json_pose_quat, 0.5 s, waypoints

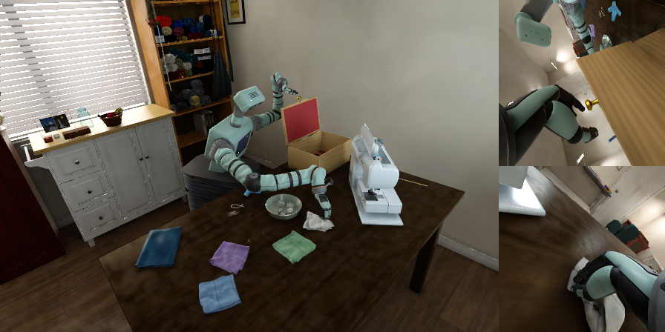R 717 -333 15, 0 0 -100, 52 -85 0, 4, tips 13 31 104, 17 47 105, 4 48 105. L 404 336 413, 93 -8 -37, 4 99 -11, 22, tips 13 -15 104, 13 -63 105, 5 -37 62. Base. Camera 852 -1369 845, -38 80 -47, 92 39 -8
{"right": {"position": [0.717, -0.333, 0.015], "rotation": [0.001, -0.962, -0.271, 0.002], "gripper": 0.004, "thumb": [0.013, 0.031, 0.104], "index": [0.017, 0.047, 0.105], "middle": [0.004, 0.048, 0.105]}, "left": {"position": [0.404, 0.336, 0.413], "rotation": [0.560, -0.014, 0.826, -0.058], "gripper": 0.022, "thumb": [0.013, -0.015, 0.104], "index": [0.013, -0.063, 0.105], "middle": [0.005, -0.037, 0.062]}, "base": [0.000, 0.000, 0.000]}

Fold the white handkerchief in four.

{"right": {"position": [0.721, -0.325, 0.013], "rotation": [0.002, -0.962, -0.271, 0.002], "index": [0.018, 0.047, 0.105], "middle": [0.003, 0.048, 0.105]}}
